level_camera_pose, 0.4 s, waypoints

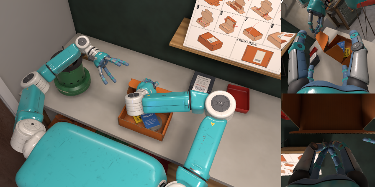R 61 809 660, 34 48 81, -52 -62 58, 5, tips 0 -9 123, 12 0 125, 0 9 123, -9 0 124. L -103 833 750, 75 27 -60, -62 0 -78, 126, tips 0 73 123, 73 0 123, 0 -73 123, -73 0 123. Base. Camera 1945, 1 80 60, 100 -1 0
R515702415534548581448438558005t500500500i500500500m500500500r500500500 L474708437575527440438500422126t500500500i500500500m500500500r500500500 B500500500

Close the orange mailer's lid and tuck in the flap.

R523702433535543583447436556004i497500499m500499500r501500500 L474708438t500499500
